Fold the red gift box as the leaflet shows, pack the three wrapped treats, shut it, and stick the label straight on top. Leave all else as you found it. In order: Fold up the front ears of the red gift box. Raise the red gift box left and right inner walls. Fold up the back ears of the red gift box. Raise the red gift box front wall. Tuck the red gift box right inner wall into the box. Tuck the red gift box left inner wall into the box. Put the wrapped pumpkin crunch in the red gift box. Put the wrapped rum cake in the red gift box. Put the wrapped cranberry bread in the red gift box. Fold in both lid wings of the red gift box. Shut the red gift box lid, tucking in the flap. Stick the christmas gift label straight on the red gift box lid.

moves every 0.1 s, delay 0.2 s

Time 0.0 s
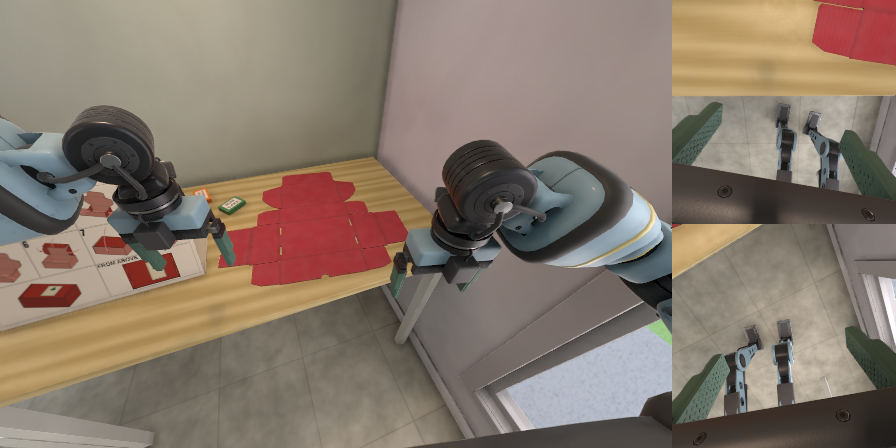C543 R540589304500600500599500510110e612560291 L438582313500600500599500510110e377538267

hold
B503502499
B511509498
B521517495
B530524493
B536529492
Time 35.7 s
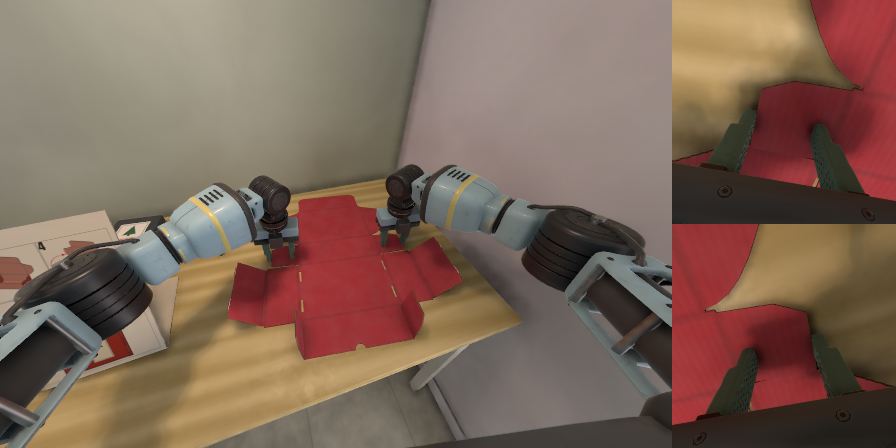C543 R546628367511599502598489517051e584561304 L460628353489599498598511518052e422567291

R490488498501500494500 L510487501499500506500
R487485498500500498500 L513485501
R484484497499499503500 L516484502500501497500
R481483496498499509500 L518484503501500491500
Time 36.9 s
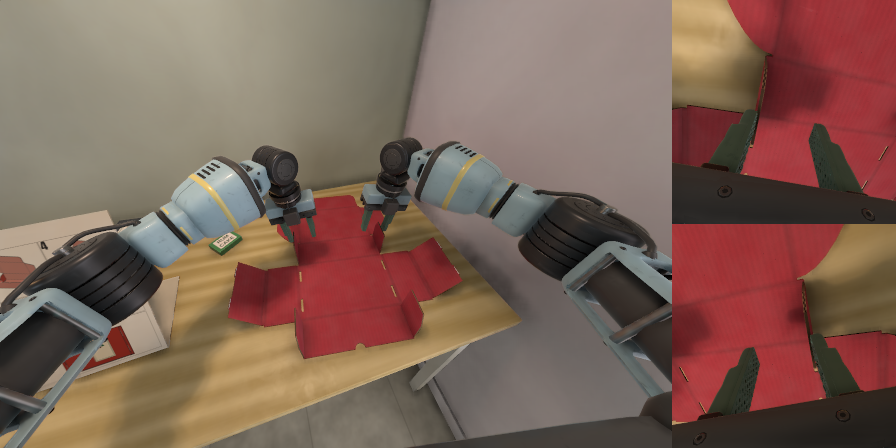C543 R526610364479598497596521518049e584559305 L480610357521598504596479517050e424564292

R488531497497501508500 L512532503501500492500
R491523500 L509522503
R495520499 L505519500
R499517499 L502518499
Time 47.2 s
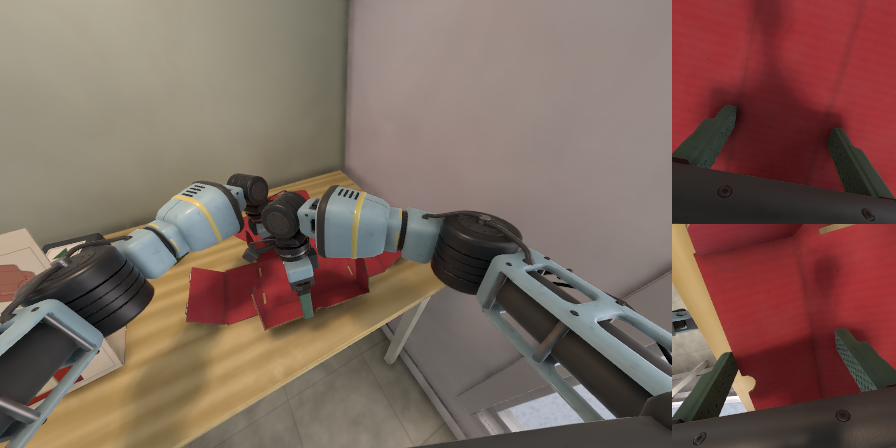C543 R482620319509597478465524591092e550561306 L457629366517598507537500407087e420567291

R504500494513500506500
R508510482510500505500
R508516479507500504500
R505523487503500503500
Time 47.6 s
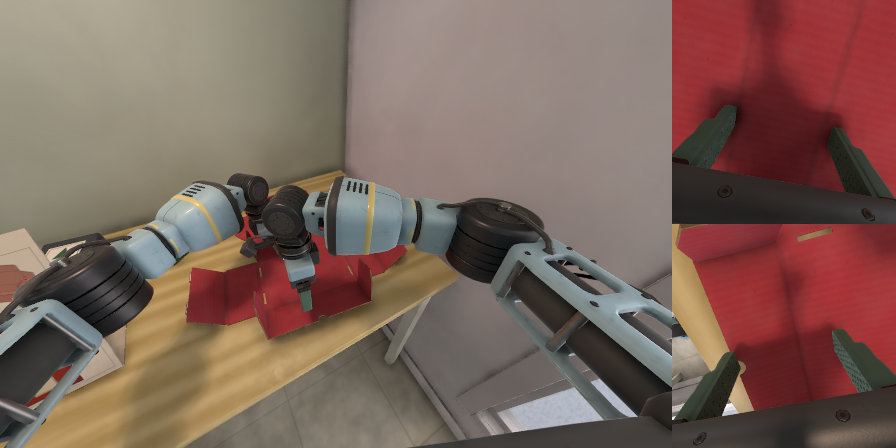C543 R483617318502600495464505593088e559560307 L458629365517598507537500407087e420567290

R501525497500500503500
R498517506498500503500
R496506512498500503500
R495496513499500503500
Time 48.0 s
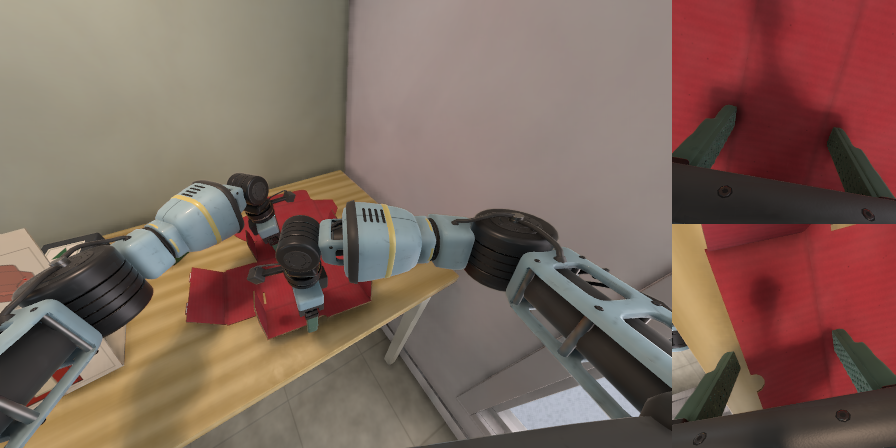C543 R485627314497600499464500593088e563565306 L458629365517598507537500407087e420567290

R495490512500500503500
R495487515500501503500
R494487518499501504500
R493488521500501505500
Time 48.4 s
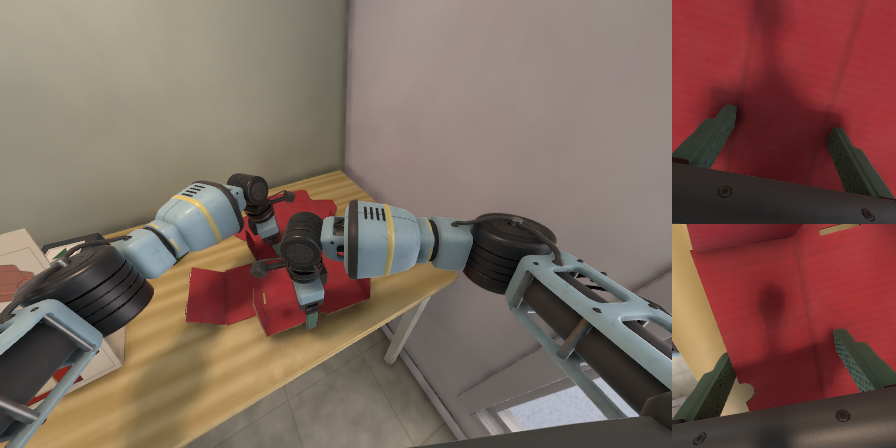C543 R483624317494600496463501593090e562564306 L457629366516598507537500407087e420567291

R492491523500501506500e499493502
R492498524500501505500
R492505525500500505500
R491516524499500505500
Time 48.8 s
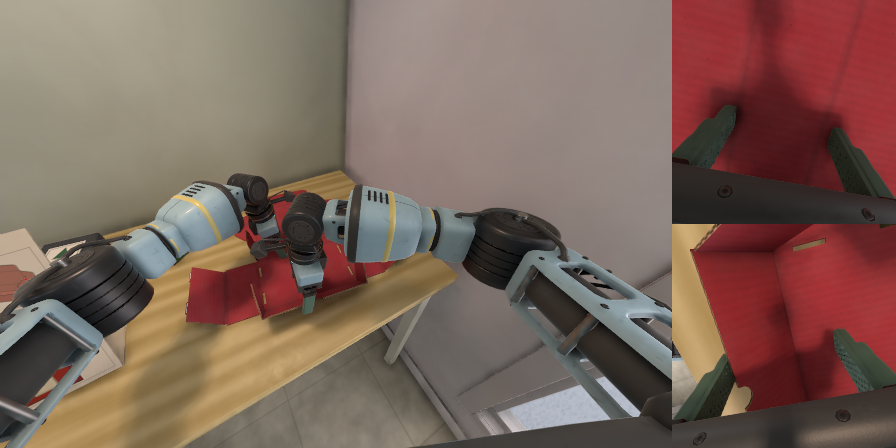C543 R481619323487599494464501593089e562562307 L458629365517598507537500407087e420567291

R492524522498500504500
R493523517
R496520511
R498517506
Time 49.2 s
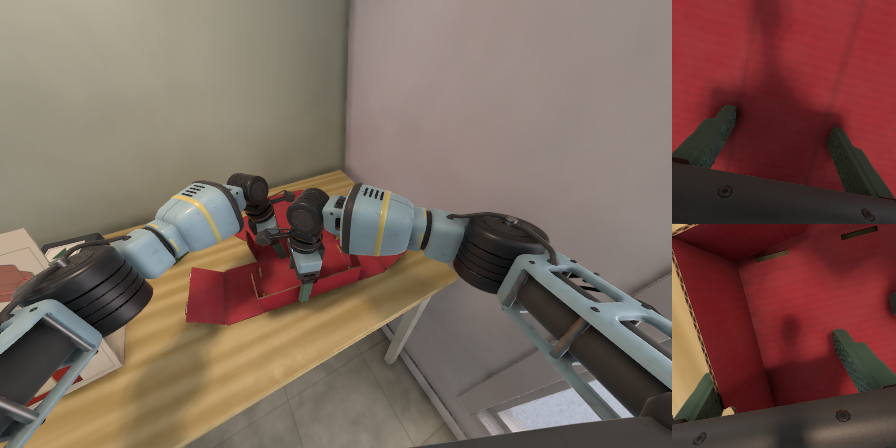C543 R478625331481598491464502593088e558567305 L458629365517598507537500407087e420567291

R499516505
R499512505
hold
hold
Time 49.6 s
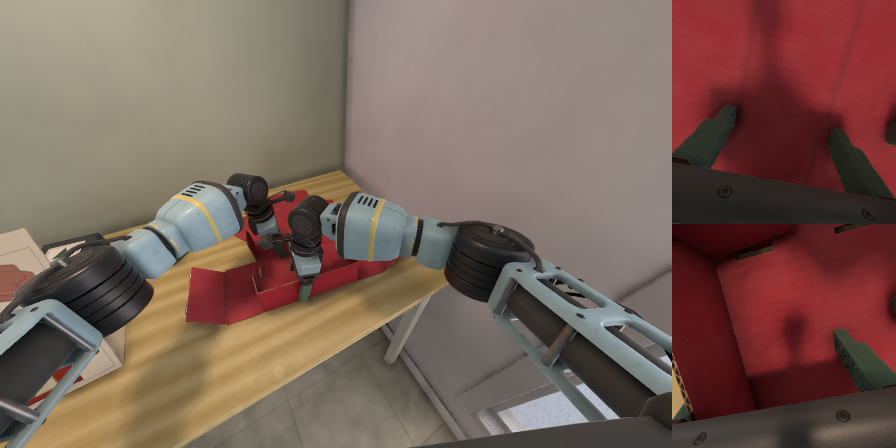C543 R477629333481598491463501593089e556569305 L457629366516598507537501407086e420567291

R499513505499500500495 L502513497499500501522
R499515505 L501505497
L499489496
L493469498
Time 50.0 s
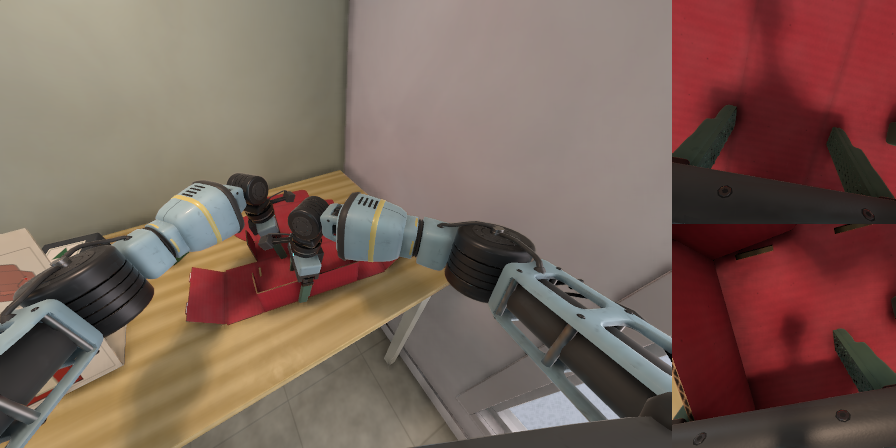C543 R477629333481598492464500593088e556569305 L457629365516599506537500407100e420567291

L491455499
L490457498
L483467496498501503500e486480499
L475478493497501506500e486482499
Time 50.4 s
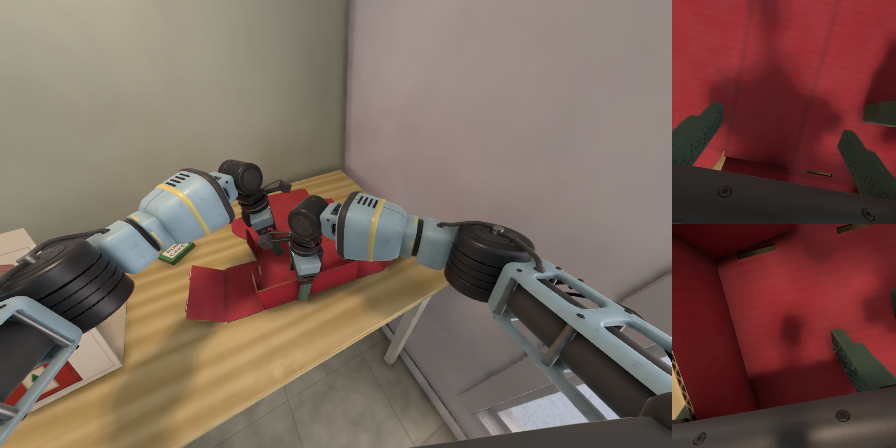C543 R477629334481598492464500593086e556568305 L455615363516599507537501407108e413561290

L467490490496501510500
L463498489495500512500
L475502493496500508500
hold
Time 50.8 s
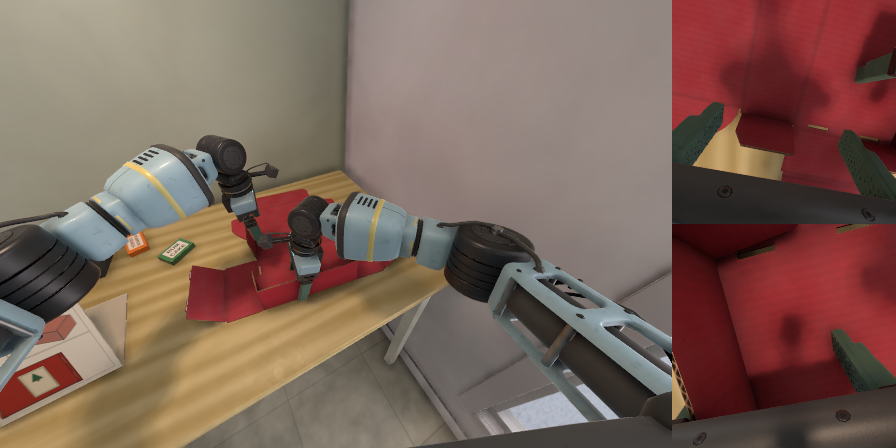C543 R477630334481598492464500593086e556569305 L444606359505600503536501407108e406556289

hold
hold
hold
hold
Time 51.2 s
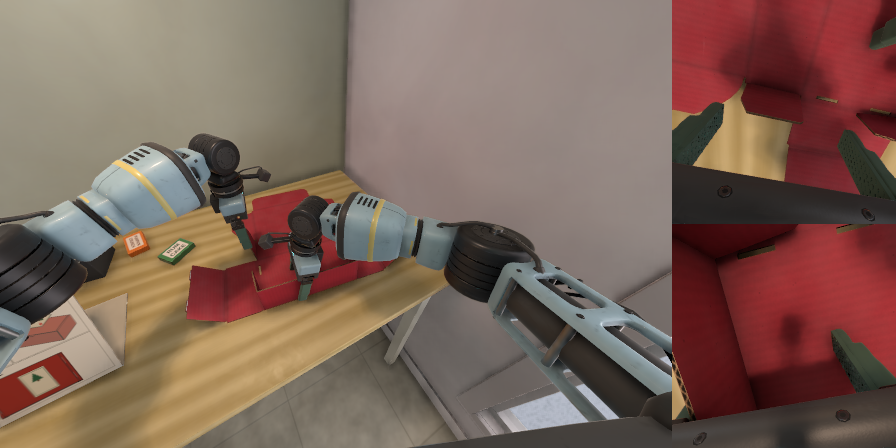C543 R477630334481598492464500593086e556568305 L440606357500600500536500407108e406556288

L499503504
L498504505
hold
hold
L500503502
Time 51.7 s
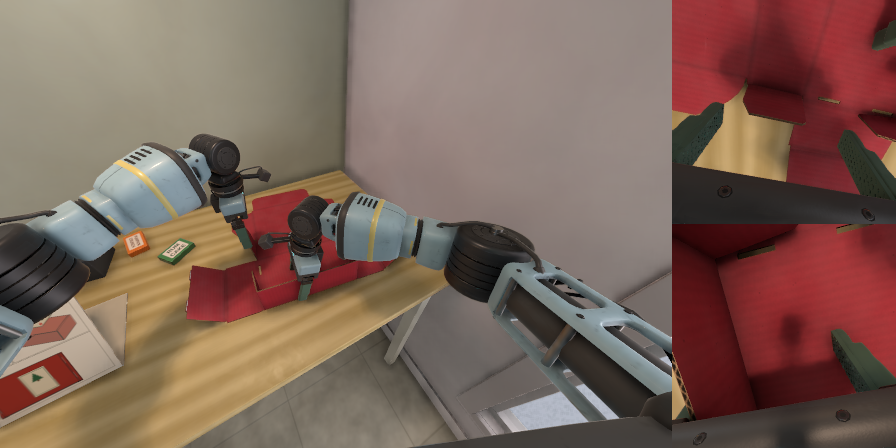C543 R477630334481598492464500593086e556568305 L439606358500600500536500407108e406556289

hold
L500508503
L500523505
L500537506
L500538504
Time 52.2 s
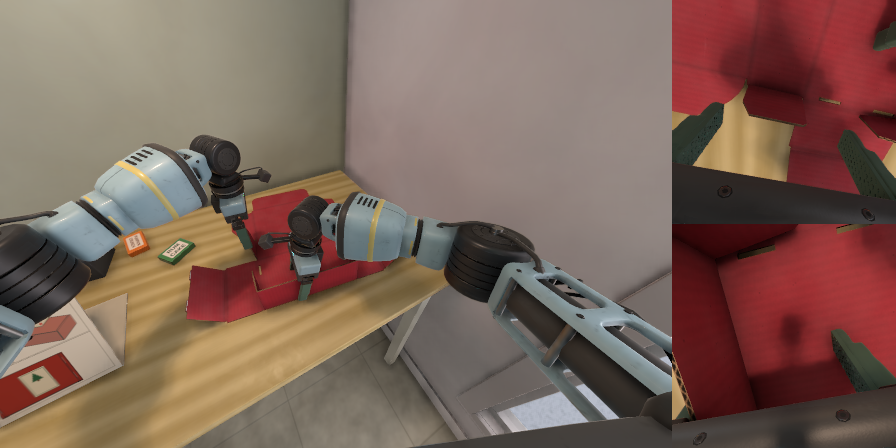C543 R477630334481598492464500593086e556569305 L439608358500600500536500407108e407557289

L501530500
L502517496
L502506494
L502498494
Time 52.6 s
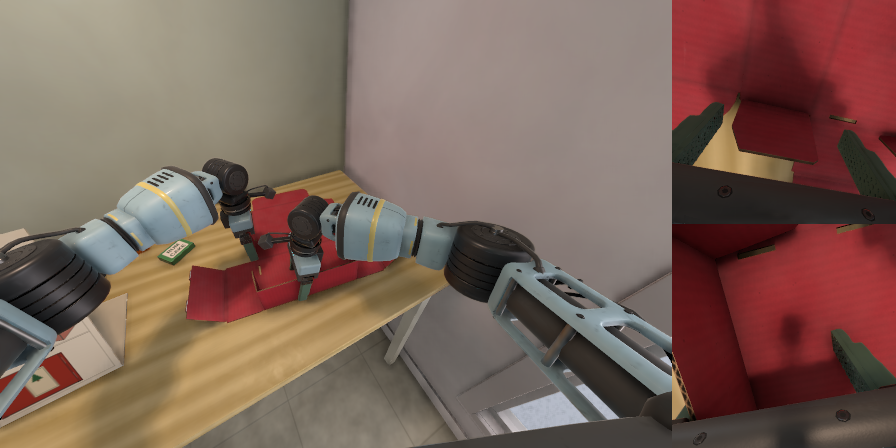C543 R477630334481598492464500593086e556568305 L440622358500600500536500407108e409564288

L502495495
L503494495499500500500e494494499
L503493494
L504492492
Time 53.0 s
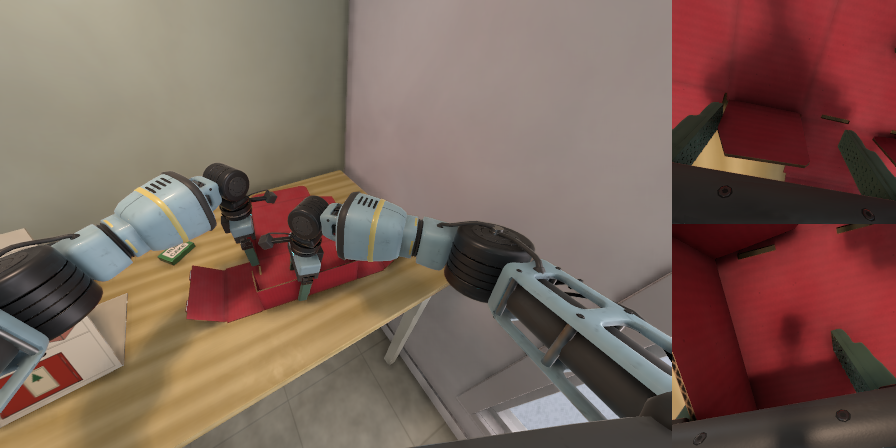C543 R477630333481598492464500593086e557569305 L441620356500600501536501407110e405562287

L504491490
L505491488
L506491486
L507492484497500499500
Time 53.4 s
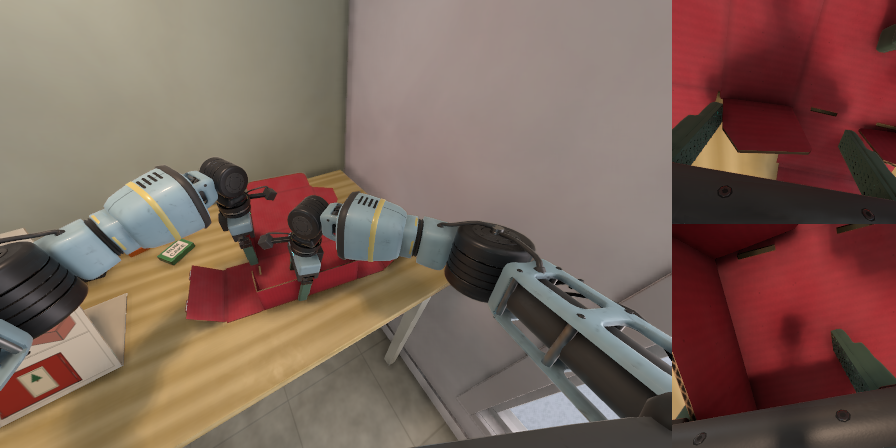C543 R477629333481598492464500593086e557568305 L442615353499600502536502407110e402560286

L508493482495500498500
L508494479494500498500
L509496477493501498500
L509500476494501498500
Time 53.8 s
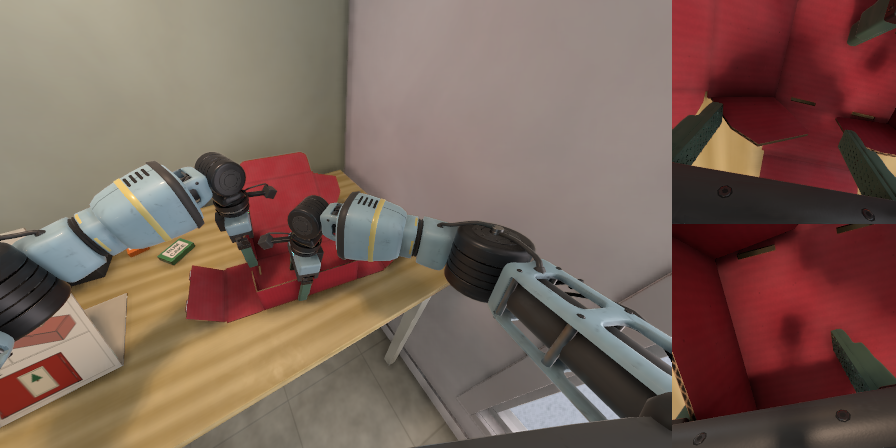C543 R477629333481598492464500593086e556568305 L445610346500600500537500407110e399559284

L510504475495500498500
L510509475497500499500
L508511479
L504510488
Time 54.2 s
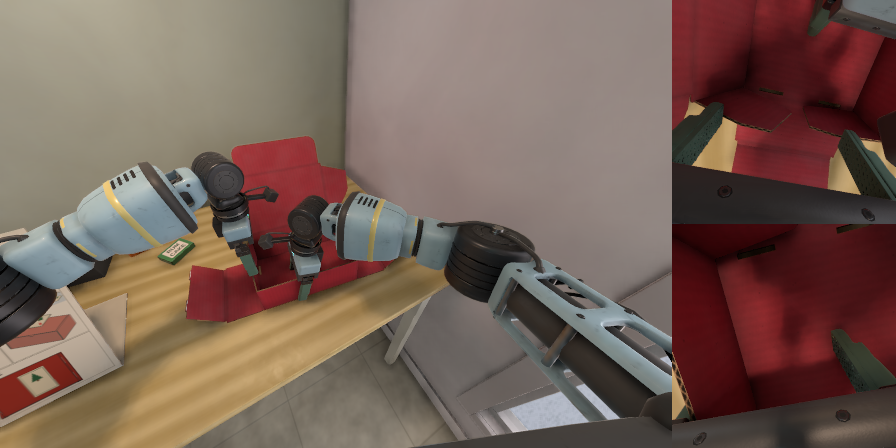C543 R477629334481598492464500593086e556568305 L449608337502600497537497407109e395561282

hold
hold
L500510499499500500500e499500499
R500514501 L500513498501500501500
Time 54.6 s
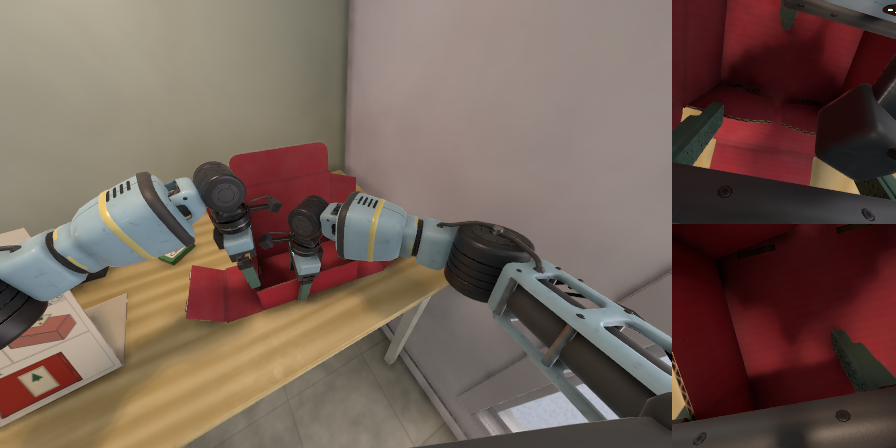C543 R477629334481598492464500593086e556568305 L450609332501600498536497407108e394562281

R501508500 L500513499
R501501499
R502490498
R503477497
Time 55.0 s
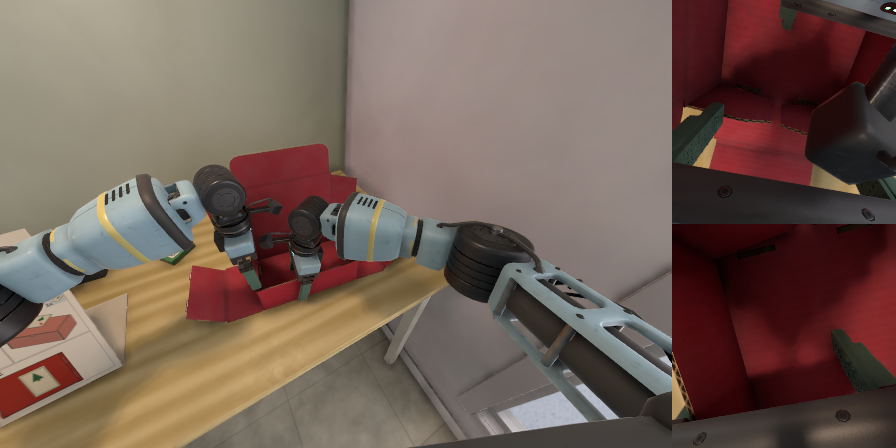C543 R477630333481598493464500593086e557568305 L451610332501600500537500407108e393561280

R505466500e507480506
R509463502
R511461504
R511463504
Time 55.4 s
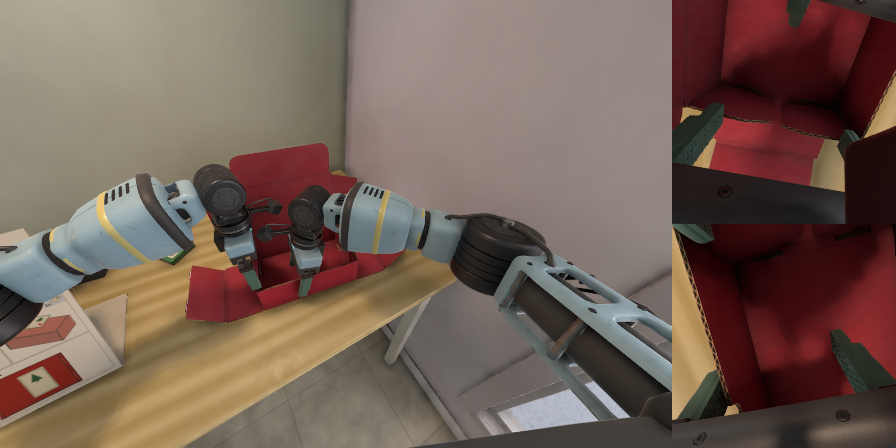C543 R479619333481598491464501593084e561562306 L451610332500600500537500407108e393561280

R507477503
R502493501
R500501501
hold
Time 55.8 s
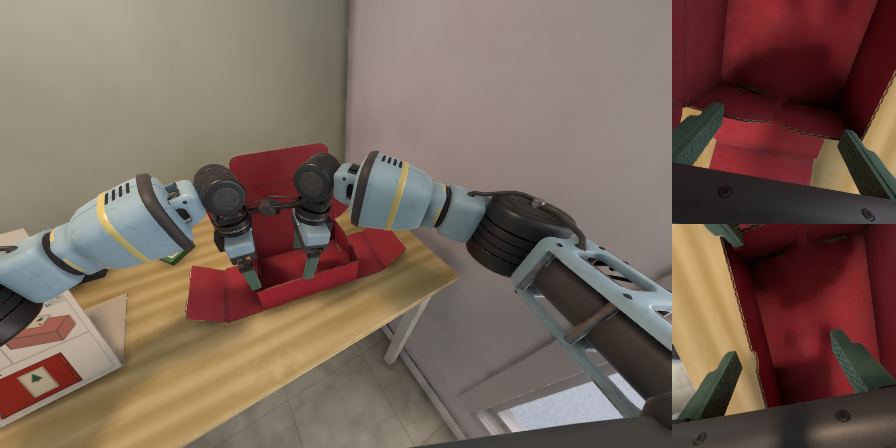C543 R482606333481598491464501593084e564557307 L451610332500600500537500407108e393561280

hold
hold
R499502501
hold
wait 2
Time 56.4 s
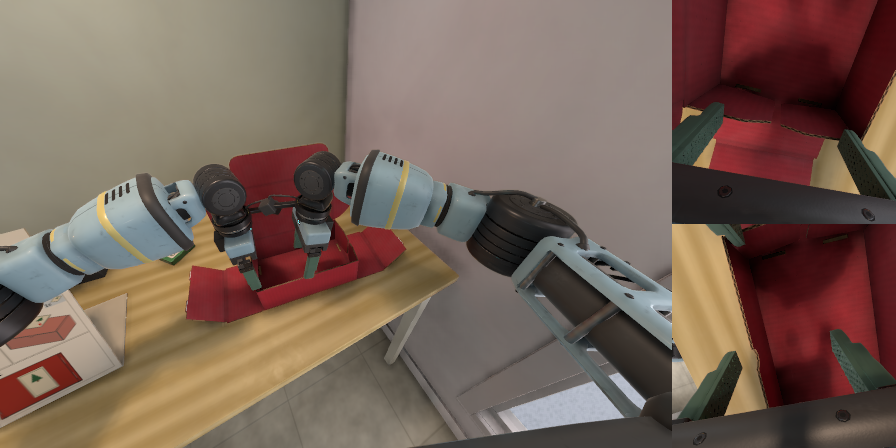C543 R482606333481598491464502593084e563557307 L451610332500600500537500407108e393561280

R521496510499511498460 L500512499498501500493
R543490519499523496460
R553489524499529496460e541489498
R551493525498529496460e535490497
R548498527497529495460e528493496
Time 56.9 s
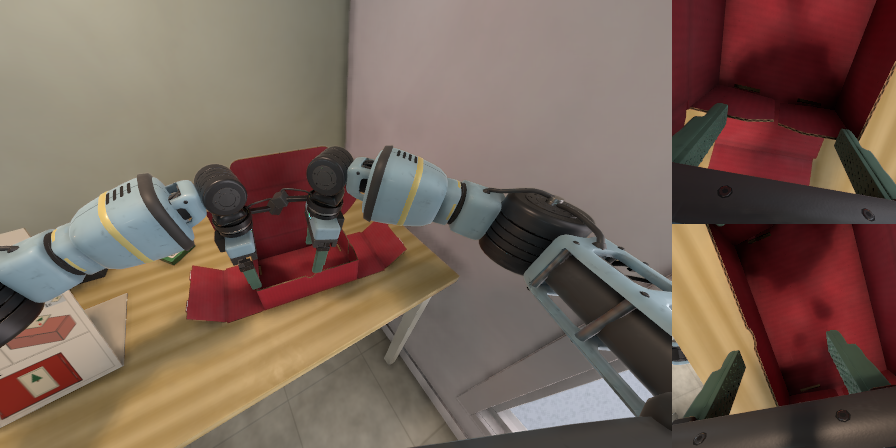C543 R494603338482598495485503599063e575555307 L451610331500600499536499407102e393561280

R547502529497530495460
R545505530498531495471
R545507530498531494500
R544510529498530494500
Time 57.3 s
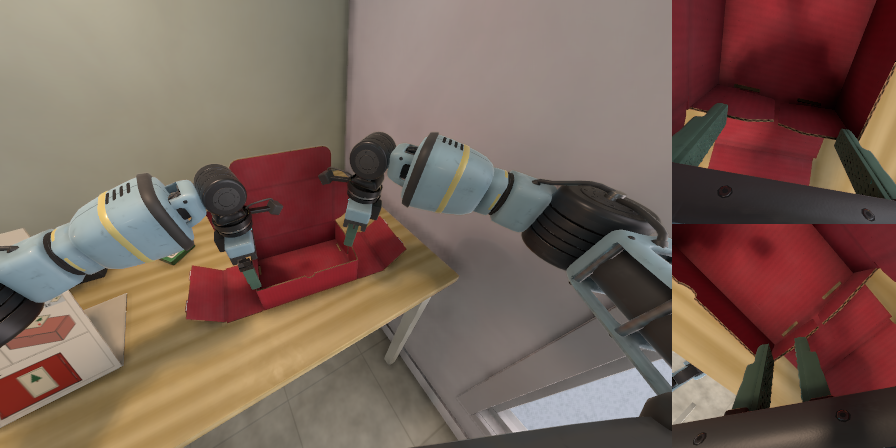C543 R515602349487599499529505595007e585553305 L451610331500600499536499407102e394561280

R543513529498530495500
R543515529498531496500e506500498
R544516528498531496500e505500498
R545516527499530497500e503501500
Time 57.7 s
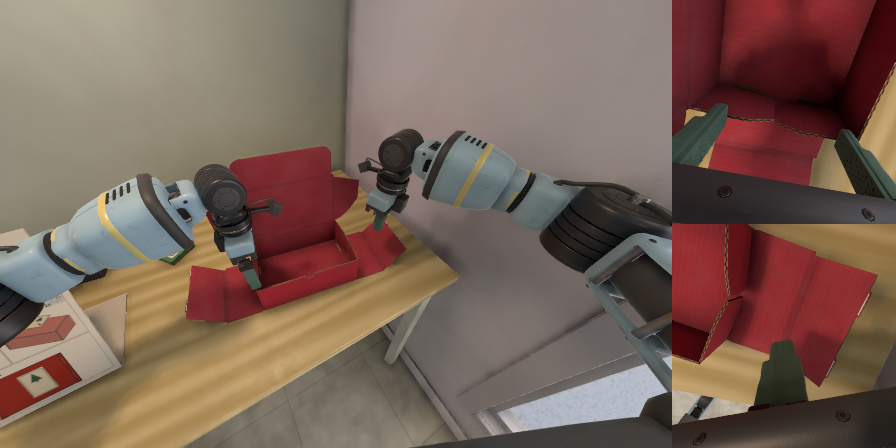C543 R534606361495600500569503572000e589553304 L451610331500600499536499407102e394561280

R542517524499527497500e501505499
R526511515499517498500
R509505506
hold
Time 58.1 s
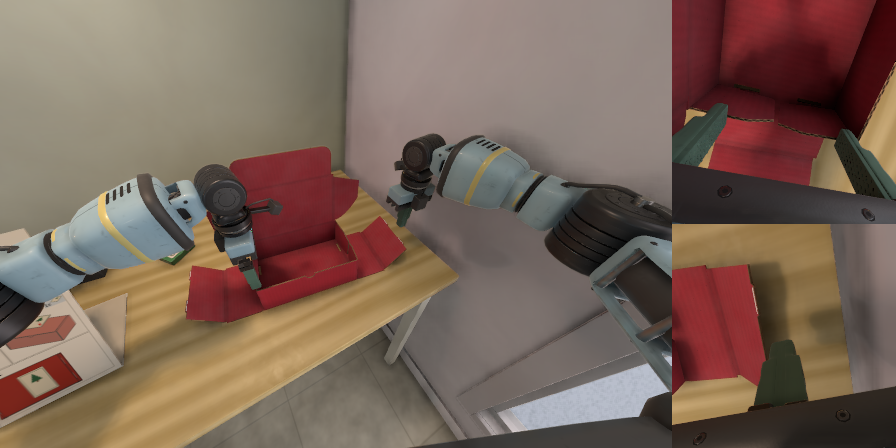C543 R553612371500600500593500538000e589554303 L451610331500600499536499407102e393561280

R499500501
hold
hold
R498519499
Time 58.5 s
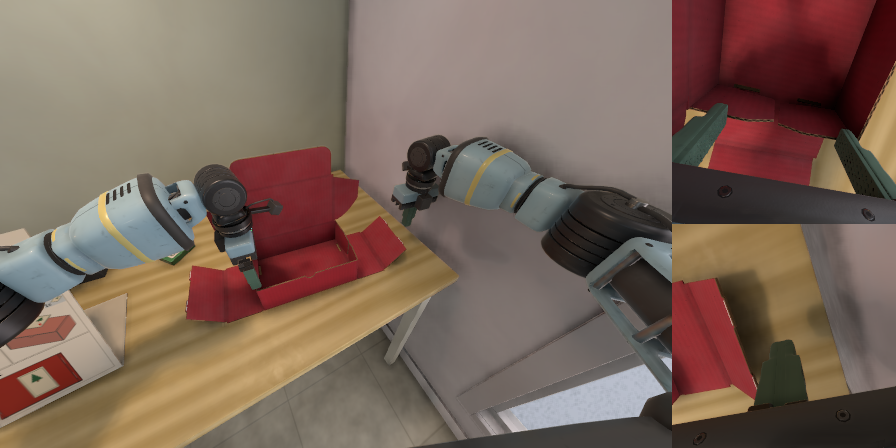C543 R553613371500600500593500536000e589554304 L451610331500600499536499407102e394561280

R497535497
R496540497
R494532499
R490518497
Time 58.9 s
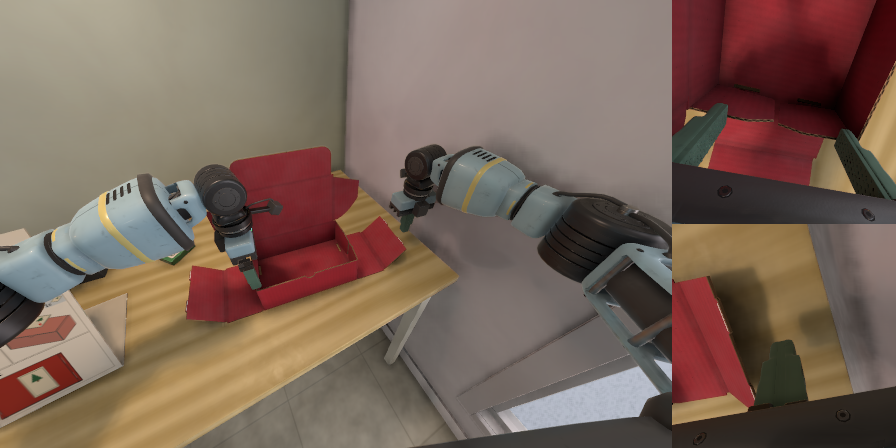C543 R552622370500600500593500536000e589560303 L451610331500600499536499407102e394561280

R485504495500500501500
R479494493498500506500
R475491491495500511500e500499500
R472494489493500516500e501502499
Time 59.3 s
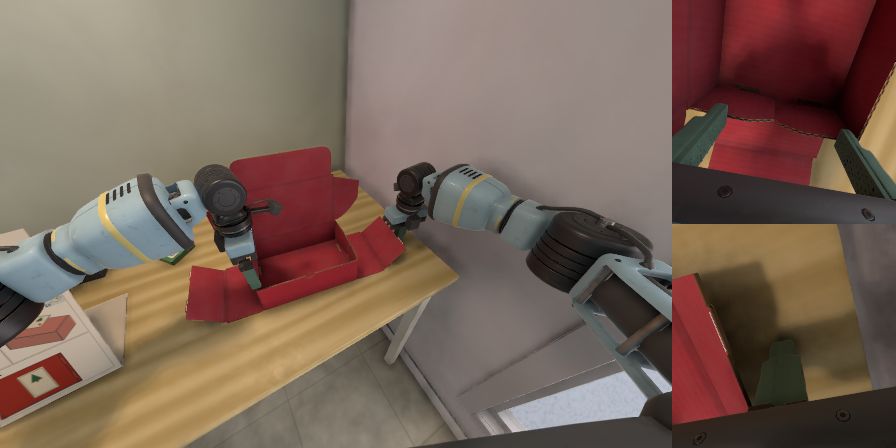C543 R548628368498600500593502536000e587563303 L451610331500600499536499407102e394561280

R470497489492500519500
R476496492493500518500
R483491495495499515500
R489485497496500510500
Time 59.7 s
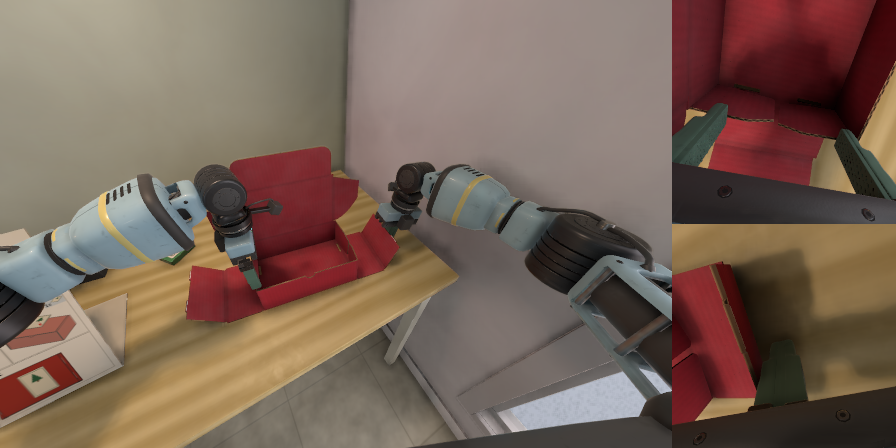C543 R536625363475596490590527535000e587565302 L451610331500600499536499407102e394561280

R489480497497500506500
R486477495498500505500
R483477494498500505500 L500512500
R479479492498499504500
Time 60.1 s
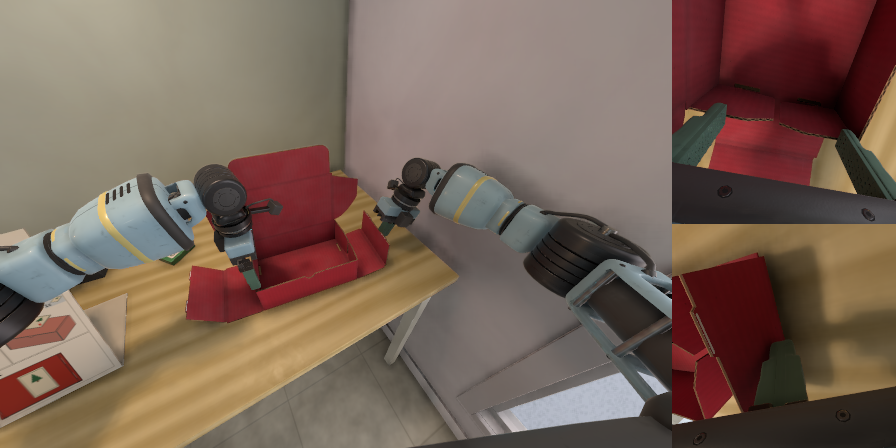C543 R531618362462591485585541533000e588564302 L450610331500600499536499407104e393561280

R475481491498499504500 L501512500499500499507
R476486491
R481491493499500501500
R488496496
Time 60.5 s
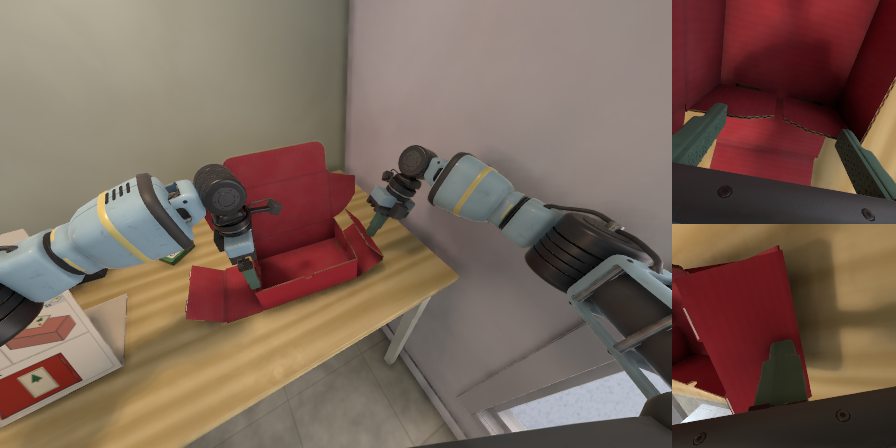C543 R522610358457588483582547532000e587563303 L451610332501600499536499407101e393561280

hold
hold
hold
hold
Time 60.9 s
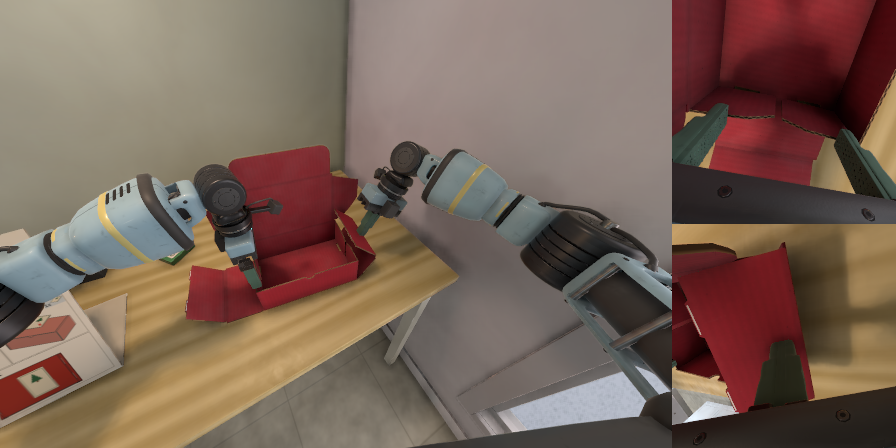C543 R518608357456588483582547532000e586563303 L451610332501600499536499407101e393561280

hold
R498501500500500500540
R496501499500500500540
R487504496500500500540e497499501
R478507492500500500533
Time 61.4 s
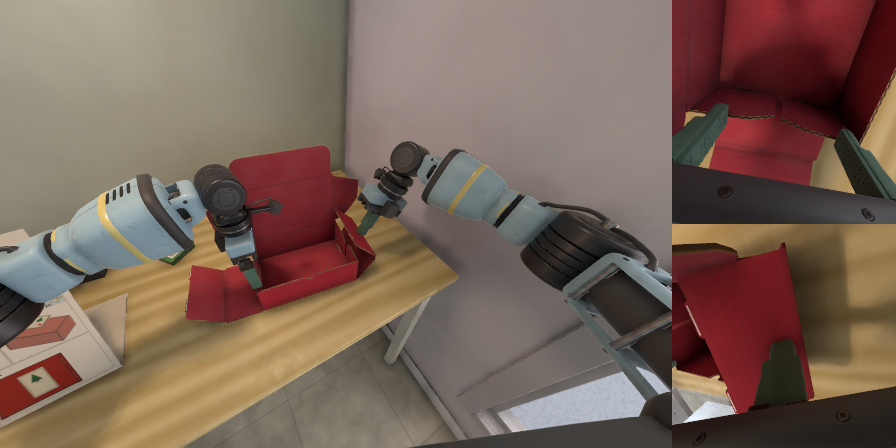C543 R518608356456588483582547532010e586563303 L451610332501600499536499407101e393561280

R473508490501500497500
R474508490503500494500
R481511495510501487500
R488516501517501482500
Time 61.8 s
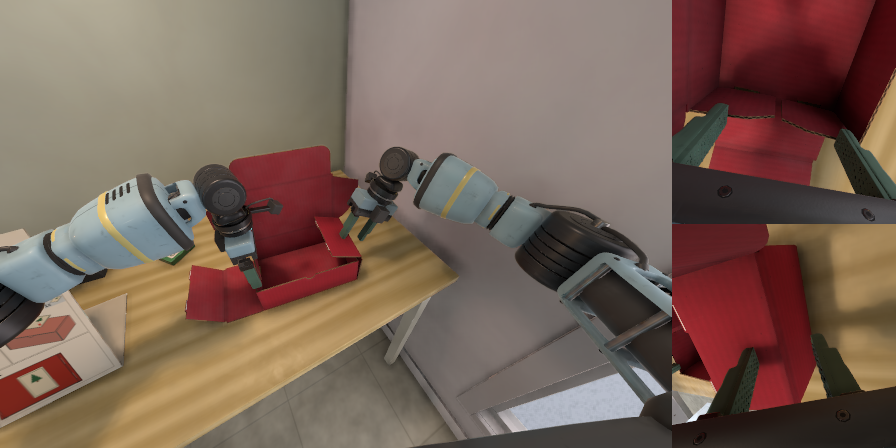C543 R509610353459590484583544533050e582563304 L451610332502600499536499407101e393561280

R492520506522503481500
R494522509524504485500
R496523511522504491500e498501500
R497521511518503497500e501504499
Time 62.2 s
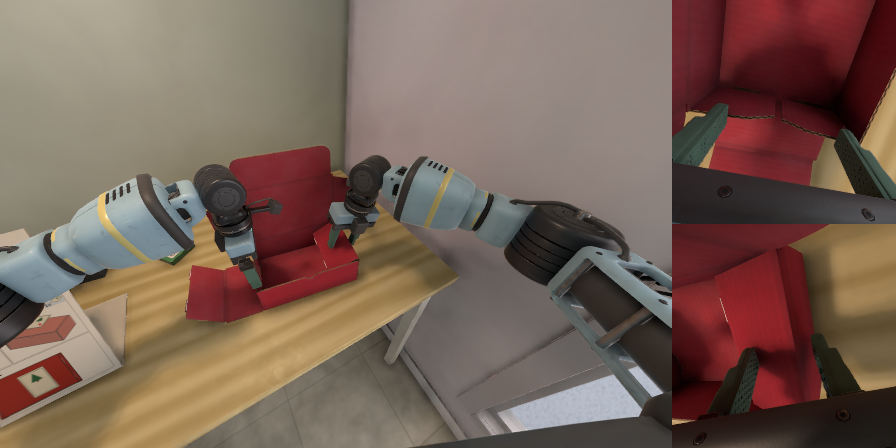C543 R504616354482598510592513538050e578561305 L451610332502600499536499407101e393561280

R498513507510501500500
R500506503
hold
hold
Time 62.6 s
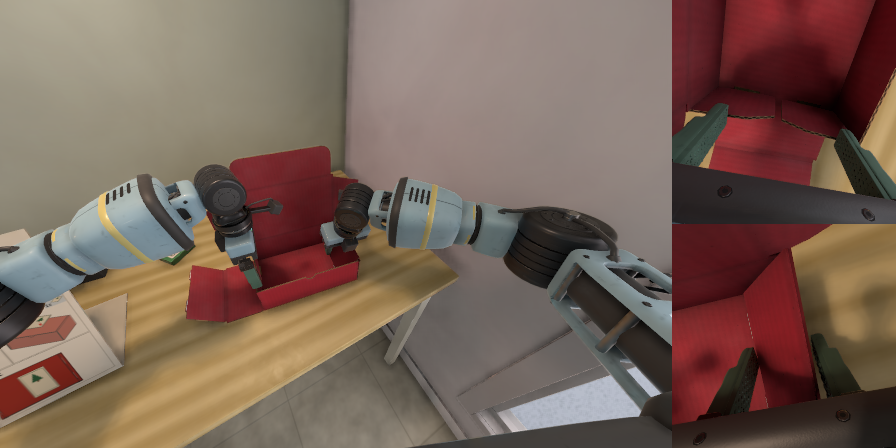C543 R503623357487594532593501537050e579562305 L451610332502600499536499407101e393561280

hold
R504503504503501500460
R508504507506501500460
R510504507504500500460
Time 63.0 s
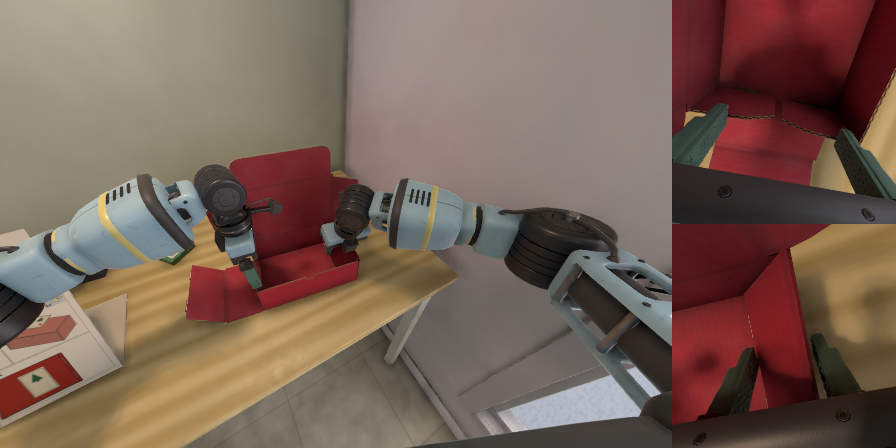C543 R504623357487593533593500536051e580562305 L451610332502600499536499407101e394561280

R510503506502500500471
R507505505
R502508503
R501511502
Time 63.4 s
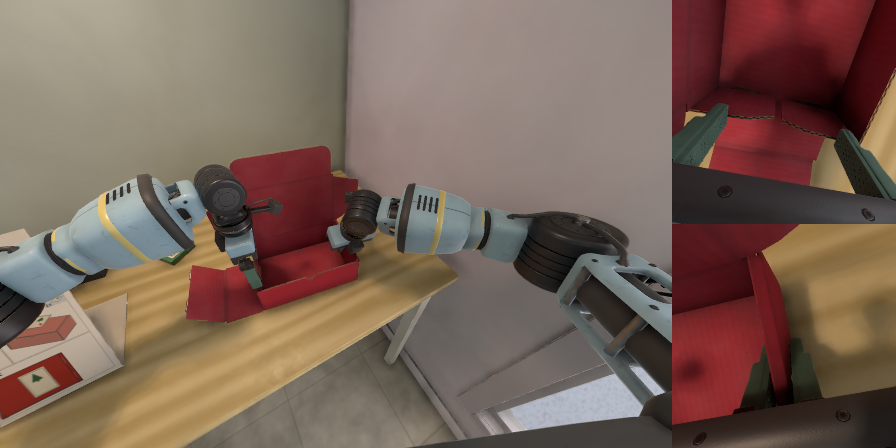C543 R507624359486592537593500536011e583563304 L451610332502600499536499407101e393561280

R501515502
R501517502499500499500
R501517501
R501518501
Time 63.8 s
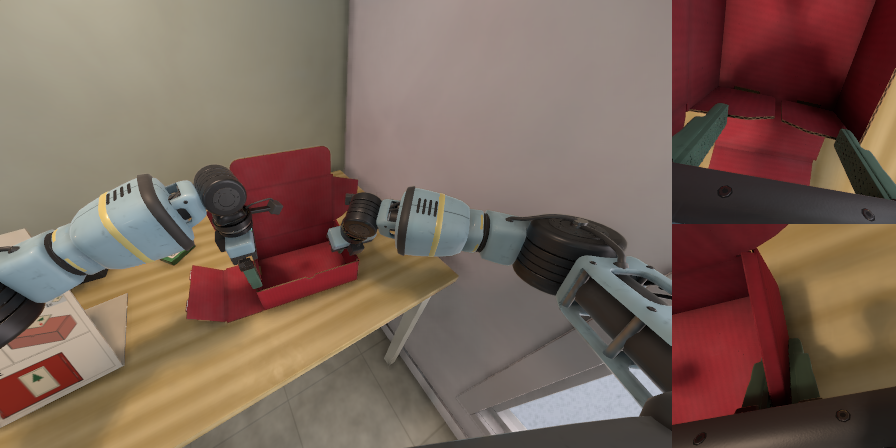C543 R507626359486592538593499536011e582564304 L451611332502600499536499407101e394561281

R501519501
hold
hold
R500517502
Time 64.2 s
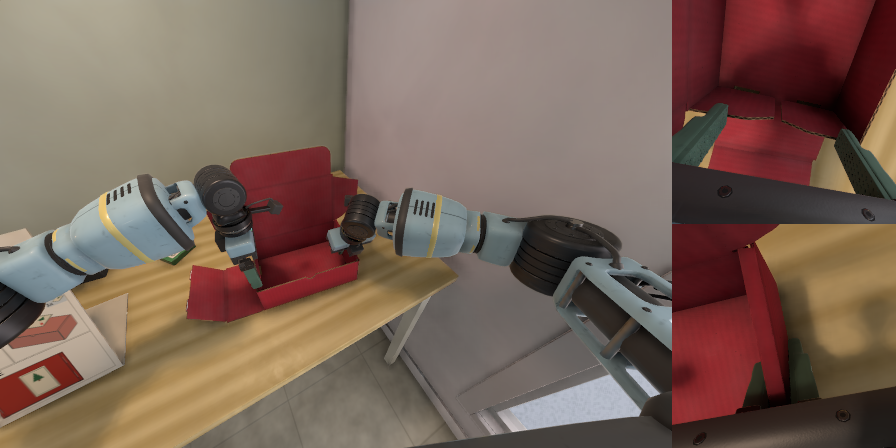C543 R507627360488592537593498536010e581565304 L451611332502600499536499407101e394561281

hold
L500502503500500500500
hold
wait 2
R500516502 L499502502
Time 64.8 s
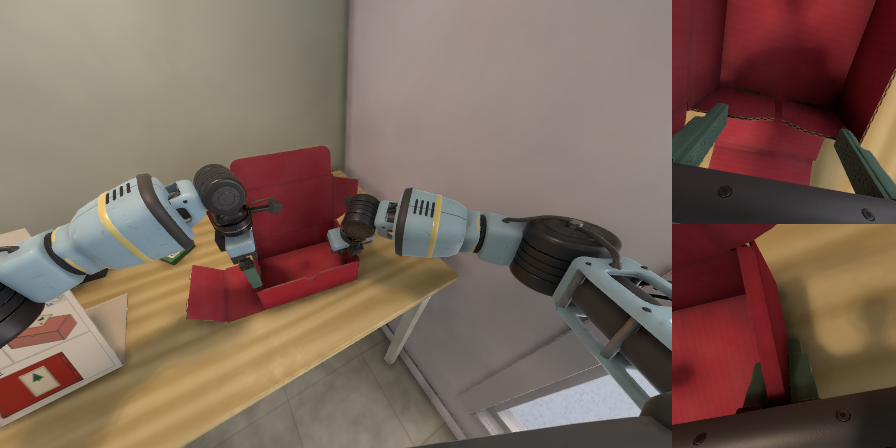C543 R507627359488592537593498536010e582565304 L451610332502600500536499407101e394561281

L500501502
hold
hold
hold
R500519502 L500502502500500500508
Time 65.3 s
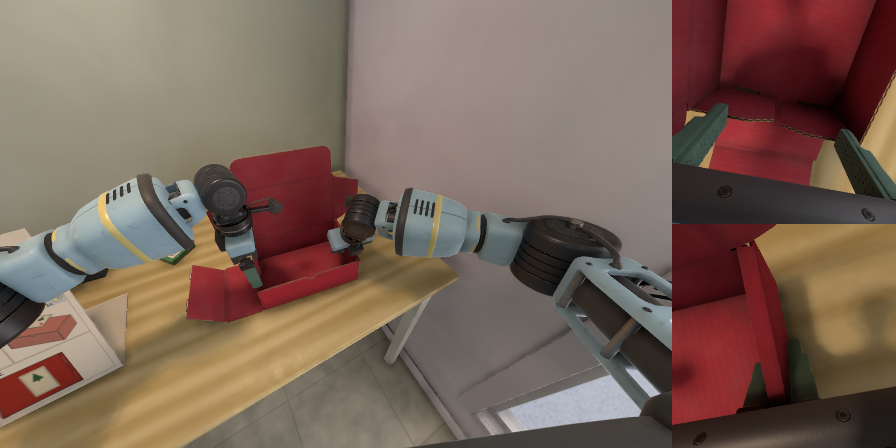C543 R507627359488592537593498536010e582565304 L451610332502600500536499407101e394561281

R500522503
hold
hold
hold
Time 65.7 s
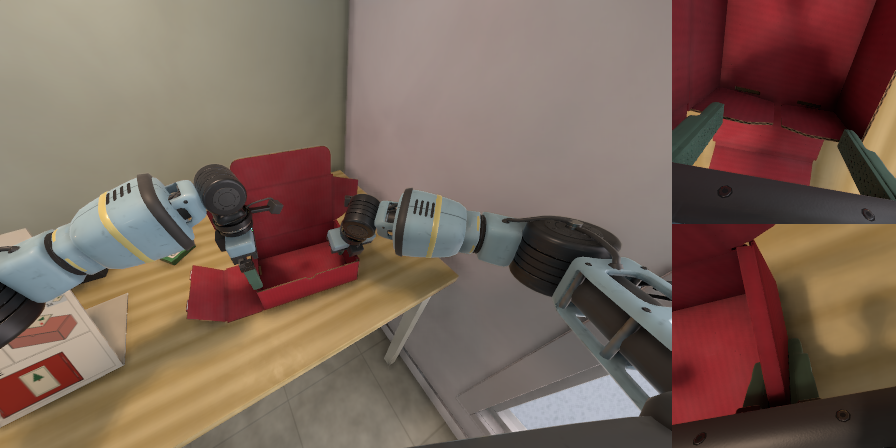C543 R507628360488592536593498536010e581565305 L451610332502600500536499407109e394561281

R500519503 L498499502499500501460
R500517503 L497494501498500501460
L498485501499500501460
L497479500500498500460
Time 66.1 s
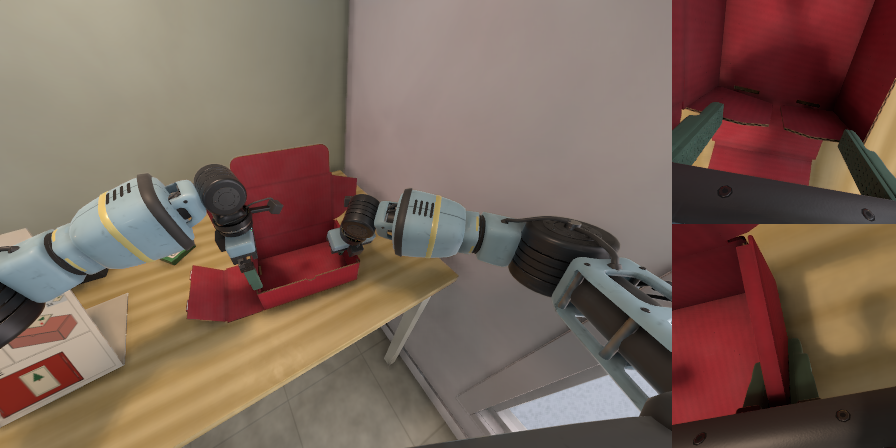C543 R507628359488592536593498536010e581565304 L451609332501600499536499407098e394561281

L487489490500486500460
L475504481500473501460
L467512479501467501460
L466512483501465500467
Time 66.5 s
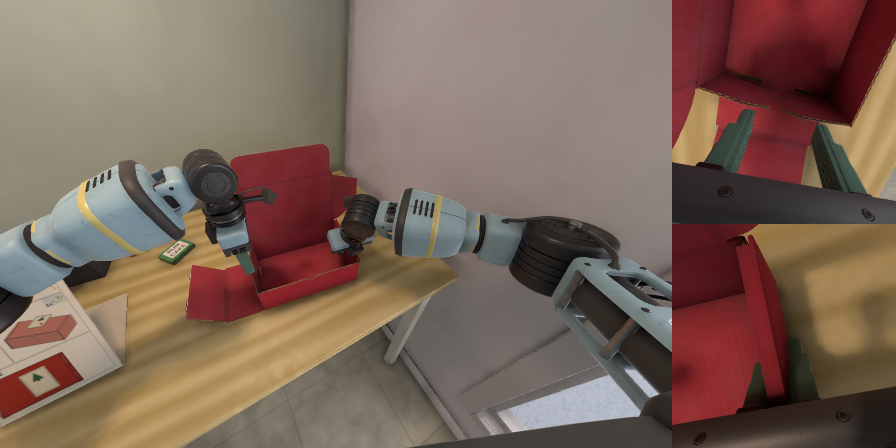C543 R507628359487592536593499536010e581565304 L447604328501600499549499413040e388560277

L466512487501465500500e473502473
L466511491500465500500
L465510494500464500500
L465510496500465499500
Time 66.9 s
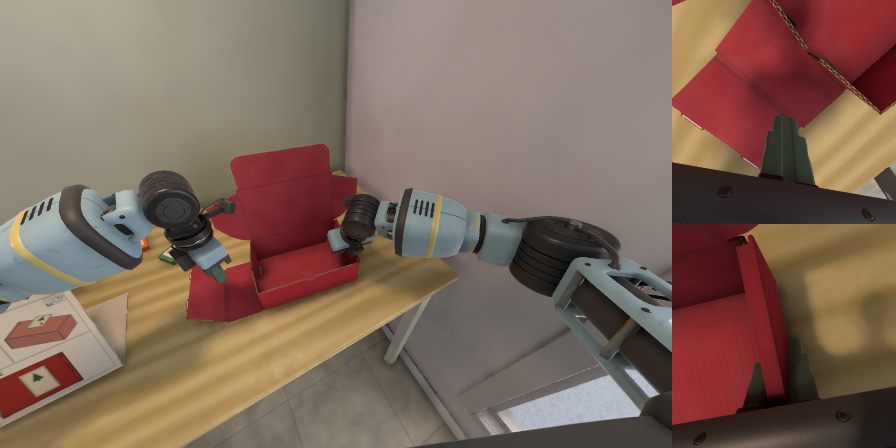C543 R507628359488592536593498536010e582565304 L432608320500600502586501448000e376561265

L465509497499465499500
L464508498499465499500
L465506498498465500500
L467505498498467500500e489495483
